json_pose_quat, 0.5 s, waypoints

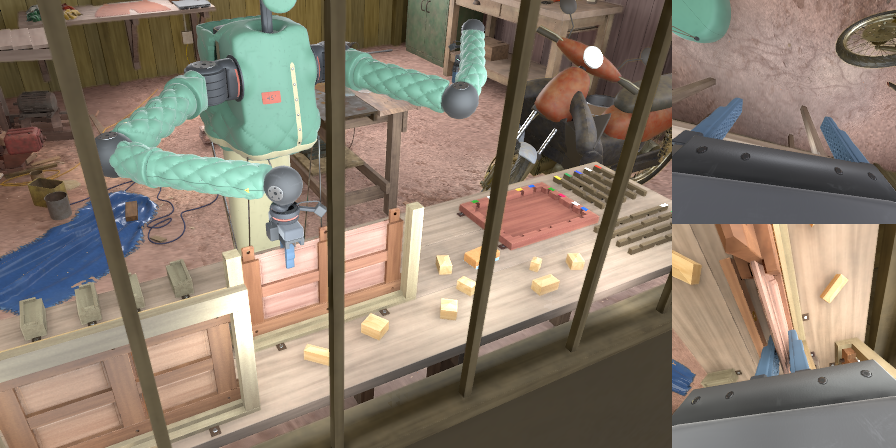R 870 -341 215, 1 0 -100, 100 -8 1, 13. L 246 768 282, 0 0 -100, 0 100 0, 110. Base. Camera 1906 -812 1038, -73 43 -54, 51 86 0
{"right": {"position": [0.870, -0.341, 0.215], "rotation": [0.004, 0.735, 0.678, 0.004], "gripper": 0.013}, "left": {"position": [0.246, 0.768, 0.282], "rotation": [0.000, 0.000, -1.000, 0.001], "gripper": 0.110}, "base": [0.000, 0.000, 0.000]}

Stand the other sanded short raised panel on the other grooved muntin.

{"right": {"position": [0.870, -0.342, 0.213], "rotation": [0.003, 0.735, 0.678, 0.002], "gripper": 0.028}, "left": {"position": [0.248, 0.767, 0.282], "rotation": [0.001, 0.000, -1.000, 0.000]}}
